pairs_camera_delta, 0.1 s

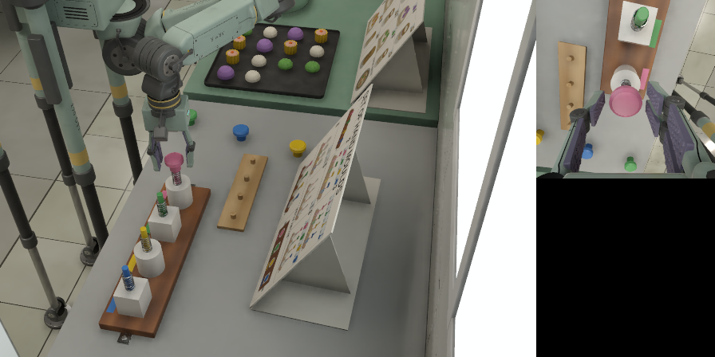R -197 -42 1402, 2 72 69, -100 -1 4, 54. Base. Camera 1081, -2 -72 -69

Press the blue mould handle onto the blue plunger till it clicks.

position x=+0 y=-6 z=-6 rotation rx=+0.1 ry=+0.0 rz=+0.0 | base forward=+0 left=+0 turn_left=+0.0
